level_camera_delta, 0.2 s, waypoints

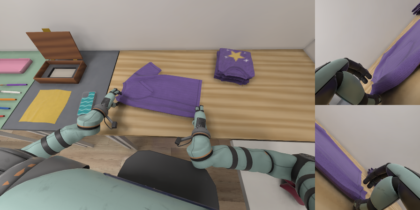R 159 507 221, 15 82 55, 21 -57 80, 35, tips 13 15 104, 18 63 105, 4 63 105. L -221 507 320, 14 82 55, -20 57 -80, 35, tips 12 -15 104, 18 -63 105, 3 -63 106. Base. Head 15 52. Camera 537, -4 88 48, 100 4 0

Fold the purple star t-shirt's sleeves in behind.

R504491489499499500501t500500500i500500500m500501500 L492491492498501501501t500500500i500499500m500500500
